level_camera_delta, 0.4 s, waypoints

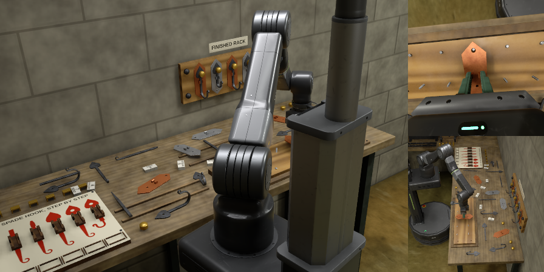R 319 709 1413, 0 100 0, -85 0 -53, 20. Base. Camera 1572, -2 43 90, 100 5 0

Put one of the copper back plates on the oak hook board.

R500506501500501499480
